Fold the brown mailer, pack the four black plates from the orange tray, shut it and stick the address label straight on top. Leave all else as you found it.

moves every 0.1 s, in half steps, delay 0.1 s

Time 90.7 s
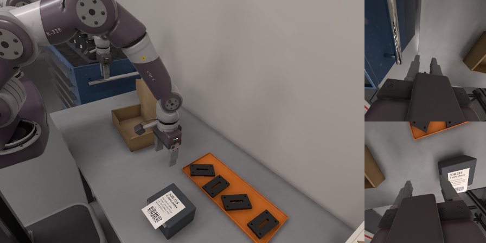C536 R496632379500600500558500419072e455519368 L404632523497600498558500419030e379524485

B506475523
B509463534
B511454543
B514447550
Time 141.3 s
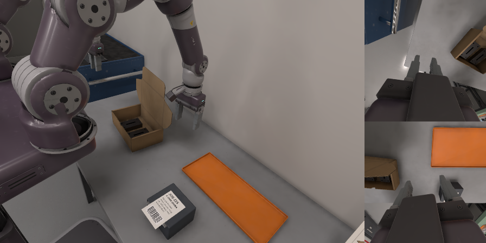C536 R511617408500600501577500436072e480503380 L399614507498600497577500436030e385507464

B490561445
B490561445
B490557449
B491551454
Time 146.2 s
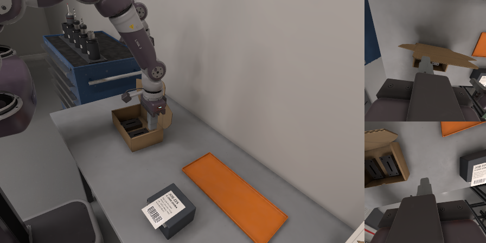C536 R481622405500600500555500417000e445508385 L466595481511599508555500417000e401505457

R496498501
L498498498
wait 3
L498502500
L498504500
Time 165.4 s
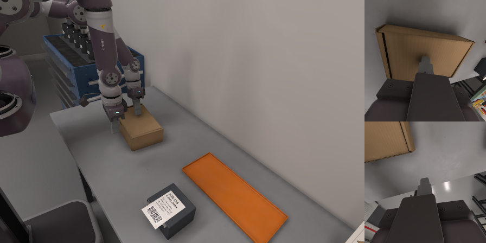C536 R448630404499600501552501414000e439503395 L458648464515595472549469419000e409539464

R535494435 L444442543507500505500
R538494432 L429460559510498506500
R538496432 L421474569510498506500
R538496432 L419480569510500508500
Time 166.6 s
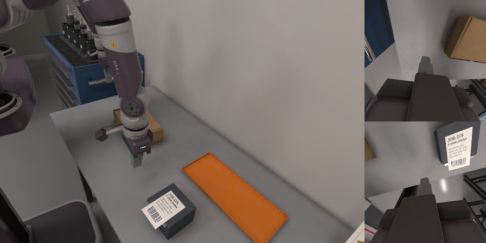C536 R475626362498600502554502416000e453503359 L413628503505600493553491416000e384512481

R526494453 L440484552510498506500
R514496472 L464490531
hold
L497498503502500502500
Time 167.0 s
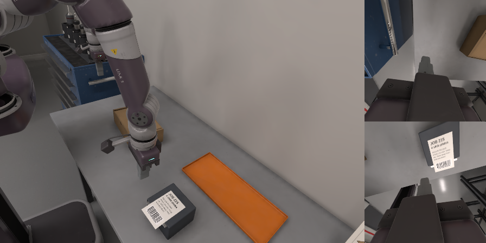C536 R481626352499600501554502416000e454504352 L401625513501600498554498416000e377509485

hold
hold
hold
hold
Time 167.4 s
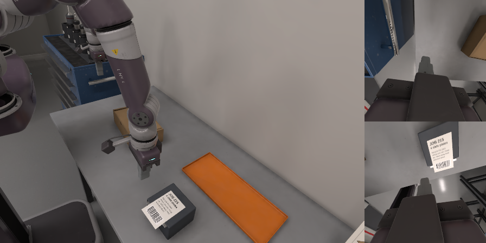C536 R481626352499600501554501416000e454504352 L401625514500600499554499416000e377509485

hold
R498498500 L496496501
hold
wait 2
B500500495
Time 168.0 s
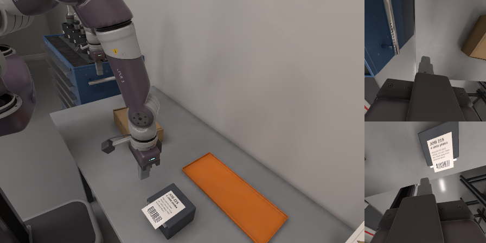C536 R481626352499600501554501416000e454504352 L400625514500600499554499416000e377509485

B499500481
B498500464
B498500451
B498500444
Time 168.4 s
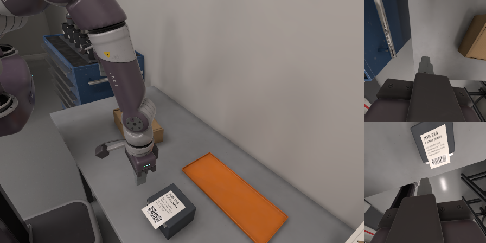C536 R479626345499600501549501413000e451504346 L407625511500600499549499413000e382509483

B498500444
B498500454
B499500469
hold
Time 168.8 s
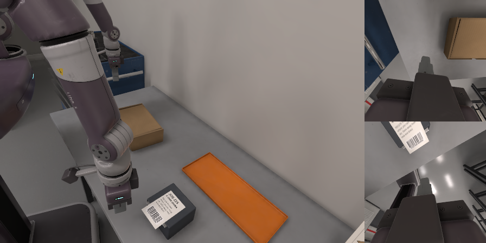C536 R469626324499600501534501406000e443504330 L426625499500600500534500406000e396509476

hold
hold
hold
hold
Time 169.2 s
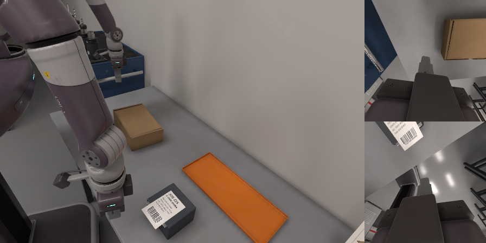C536 R468626321499600501532501405000e441504328 L428625498500600499532499405000e398509475

hold
R499500496500498498500
R504508483497488495500
R510520463492470490500
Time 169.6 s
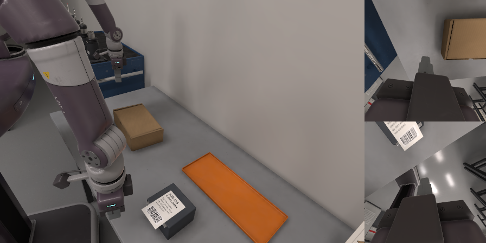C536 R468626321500600501533501406000e441504328 L428625498500600499532499405000e398509475

R518532445486450483500
R529540436482432473500
R534544441480414467500
R536544459481400461500
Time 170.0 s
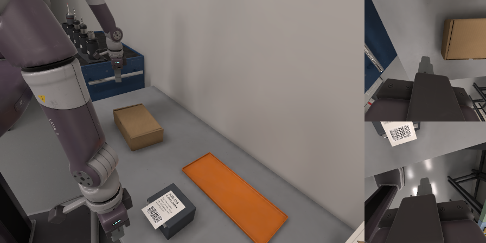C536 R472633310514599494564486424000e443510322 L428625498500600499532499405000e398509475

R536540486484392454500
R523530520488392447500
R514512546496398437500
R508490556507416431500
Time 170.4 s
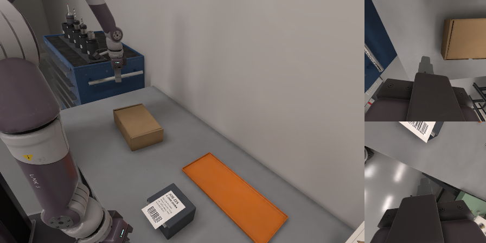C536 R480642308546588507589454492000e442523309 L428625498500600499532499405000e398509475

R500470553516436433500
R484458549521450438500
R473454543523462446500e456554459 Le500500502
R469458534519472457500
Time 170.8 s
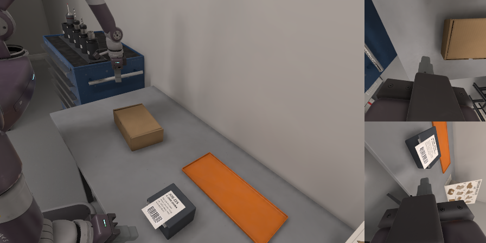C536 R480638319569557544551418525000e435536296 L428625498500600499532499405000e398509475

R473468525514480470500
R484482512509490484500
R495492503
hold
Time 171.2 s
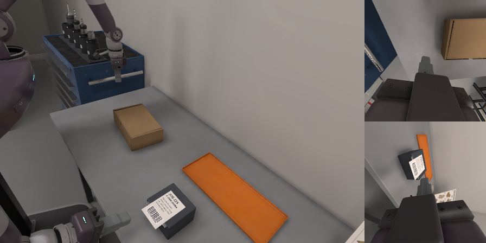C536 R475631324572535559527406522000e430542291 L428625498500600499532499405000e398509475

hold
hold
R508518508505500495535
R518540518510498488500
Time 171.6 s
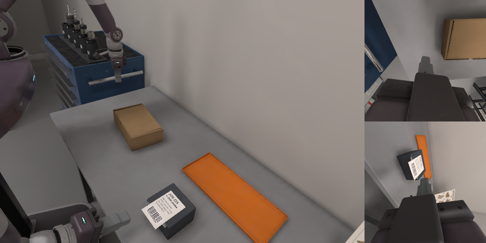C536 R475631324573534560526406521002e429542291 L428625498500600499532499405000e398509475

R530556524511498485500
R537562529513500485500
R538548535510500488500
R539530536506502490500
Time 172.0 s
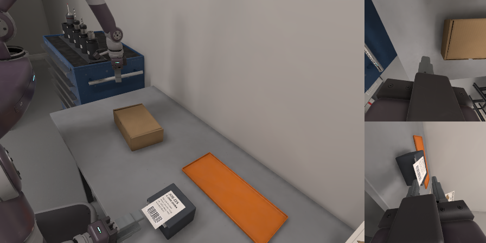C536 R483644330574520564516402513035e434561295 L428625498500600500532499405000e398509475

R534516533
R526506527
R521500520
R516500515
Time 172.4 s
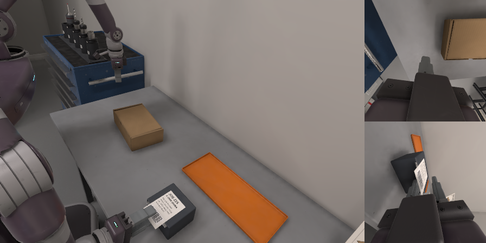C536 R490647336575517564513401511035e439569303 L428625498500600499532499405000e398509475

R508500508
hold
hold
R498496500500500500465
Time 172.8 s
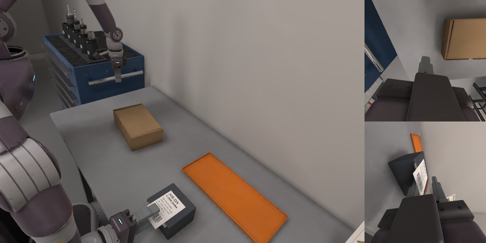C536 R492648338575517563513401511035e440569305 L428625498500600499532499405000e398509475

hold
hold
hold
hold
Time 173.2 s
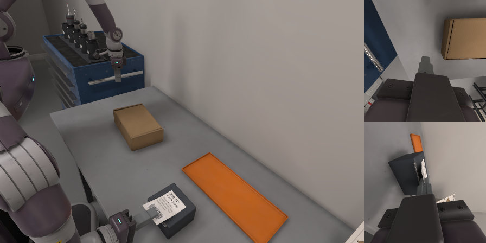C536 R492647338575517563513401511000e440569305 L428625498500600499532499405000e398509475

hold
hold
hold
hold
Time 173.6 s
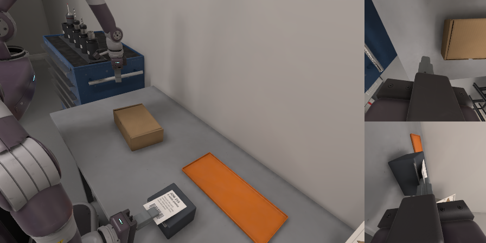C536 R492647338575517563513401511000e440569305 L428625498500600499532499405000e398509475

R491470496 L503500495
R484440493 L508502490500498498500
R476430511 L512502487499496496500
R469434538 L513504485497496497500
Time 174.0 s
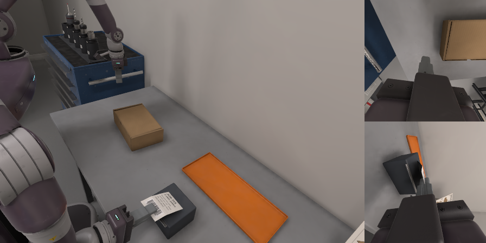C536 R490639337576517563513402511000e440563303 L430625496501600499533499406000e399509475

R470460568502502498500 L515504484497494497500
R471486590502504498500 L518506482497494497500
R471496599502504498500 L520506479497494495500
R471498599503502497500 L521506477499494494500
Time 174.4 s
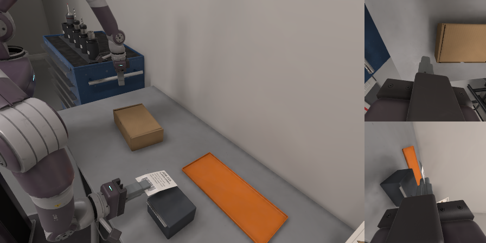C536 R484632353577517561513401511000e444554311 L434627492503600498537496407000e401510473

R468498597503502497500 L521504477499494494500
R468498595502504498500 L520504477497494495500
R470496595502504498500 L520504477497494495500
R470498597502504498500 L521506477497494497500
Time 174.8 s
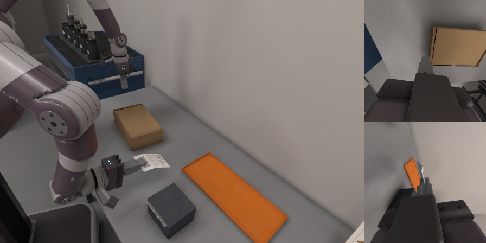C536 R478632375579515559512401509000e450557333 L439628487507600496541494409000e403511471

R470498597502504498500 L521506477497494497500
R470498597502504498500 L522504479497494495500
R470498595502506498500 L520504479499496494500
R468498595502506498500 L516504480499496494500
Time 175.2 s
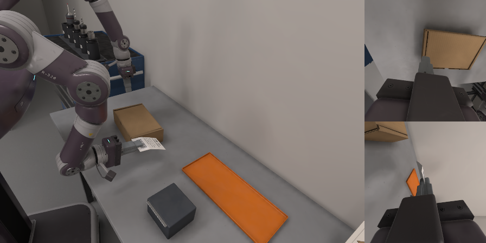C536 R472632396581513557511401508000e447560366 L444630482510599495545491411000e406513468

R470498597503504497500 L514502480497496497500
R472498596502504498500 L515502482497496497500
R470498597502506500500 L515502484499496496500
R468500595502506500500 L511502485499496496500
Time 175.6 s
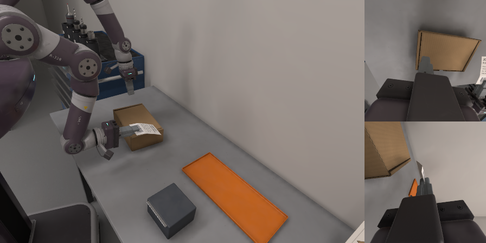C536 R465632418583511555509401507000e431560395 L448631479513599494548488413000e407514466

R465506590 L509502486
R464512586500502500500 L510500488500498498500
R463518574500502500500 L508500488500498498500
R466518559 L506500490500498498500
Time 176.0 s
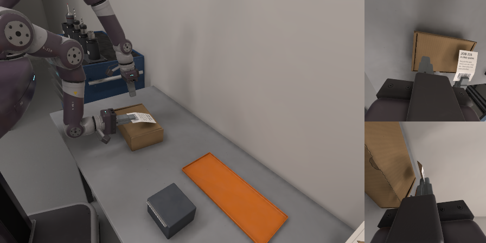C536 R458635438585510552508400505000e413560411 L450632476515599494550487414000e409515464

R473516543 L506500490500498498500
R479512527 L506500490500498498500
R488506513
L501498496
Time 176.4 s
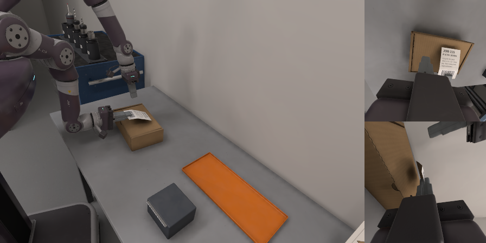C536 R452638447585510552508400506000e403563416 L451632475516598494551486415000e409516463

hold
hold
hold
hold
R501498496 L499498496
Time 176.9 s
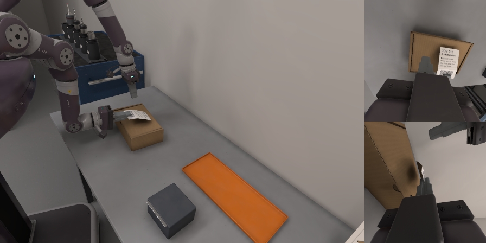C536 R452638447585510552509401506000e403564416 L452632475516598494551486415000e409516463

R501498494
L499496496
hold
hold
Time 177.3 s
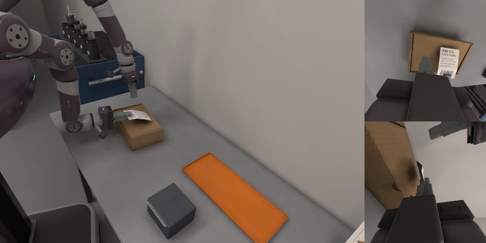C536 R453638446585510552509401506000e403564416 L452632474516598494551486415000e409516463

hold
R503506503
R508518507500498500500 L503500493
R503524503 L521506475496500501500
R495528497 L539512454494500499500
